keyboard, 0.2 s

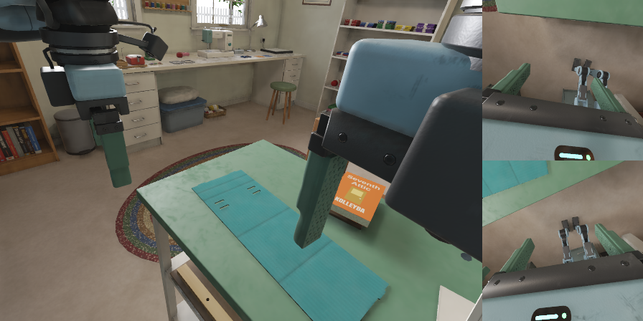R 93 126 71, 0 100 0, 58 0 -82, 110. L -166 177 286, 0 100 0, 58 0 -82, 110. Base. Camera 429, 4 52 85, 100 -7 0

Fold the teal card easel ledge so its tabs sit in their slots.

B 5 26 0.3
